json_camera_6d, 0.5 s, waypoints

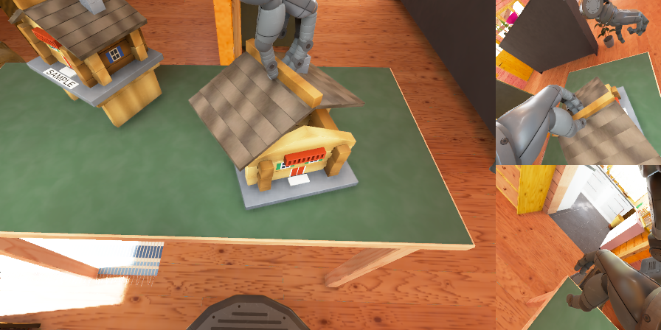R 422 30 383, 0 56 83, 22 81 -54, 50, tips 15 14 125, 24 79 125, 7 79 125, -10 40 66, -22 39 60. L 45 -141 351, 1 56 83, -84 45 -29, 9, tips 15 -37 124, 24 -61 125, 7 -61 125, -10 -42 56, -22 -41 51. Base. Camera 457, -1 -55 -83
{"right": {"position": [0.422, 0.030, 0.383], "rotation": [0.975, -0.188, 0.121, 0.224, 0.810, -0.542], "gripper": 0.050, "thumb": [0.015, 0.014, 0.125], "index": [0.024, 0.079, 0.125], "middle": [0.007, 0.079, 0.125], "ring": [-0.010, 0.040, 0.066], "little": [-0.022, 0.039, 0.060]}, "left": {"position": [0.045, -0.141, 0.351], "rotation": [0.537, 0.699, -0.472, -0.843, 0.450, -0.293], "gripper": 0.009, "thumb": [0.015, -0.037, 0.124], "index": [0.024, -0.061, 0.125], "middle": [0.007, -0.061, 0.125], "ring": [-0.010, -0.042, 0.056], "little": [-0.022, -0.041, 0.051]}, "base": [0.000, 0.000, 0.000]}

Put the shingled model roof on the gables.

{"right": {"position": [0.422, 0.030, 0.383], "rotation": [0.975, -0.187, 0.122, 0.224, 0.810, -0.542], "gripper": 0.050, "thumb": [0.015, 0.015, 0.125], "index": [0.024, 0.079, 0.125], "middle": [0.006, 0.079, 0.125], "ring": [-0.010, 0.040, 0.065], "little": [-0.021, 0.039, 0.059]}, "left": {"position": [0.084, -0.128, 0.400], "rotation": [0.247, 0.805, -0.539, -0.969, 0.209, -0.132], "gripper": 0.000, "thumb": [0.018, -0.062, 0.113], "index": [0.021, -0.047, 0.120], "middle": [0.006, -0.047, 0.119], "ring": [-0.010, -0.043, 0.056], "little": [-0.021, -0.041, 0.051]}, "base": [0.000, 0.000, 0.000]}
